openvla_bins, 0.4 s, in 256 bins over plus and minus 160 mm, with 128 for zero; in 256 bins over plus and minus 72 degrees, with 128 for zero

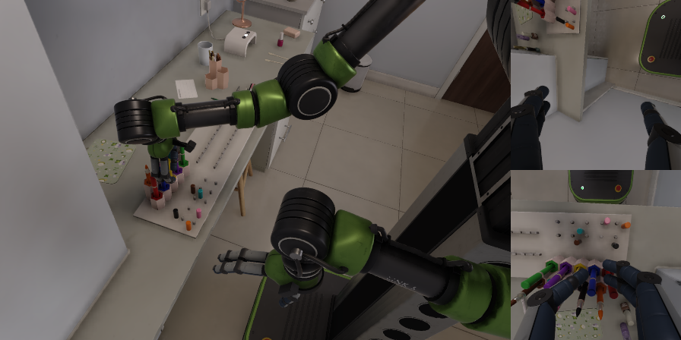R -221 4 830, -2 66 75, -20 73 -65, 20, tips 0 -19 145, 12 18 147, -12 18 146. L -1 210 591, -54 44 72, 79 57 24, 126, tips 0 75 145, 12 -74 147, -12 -74 147. Base. Camera 785, 11 -66 -75

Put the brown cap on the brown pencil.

143 142 175 117 125 140 40 128 128 128 128 128 128 128 128 128 128 127 128 128 128 128 255 128 128 128 128 128 128 128 128 128 128 128 128
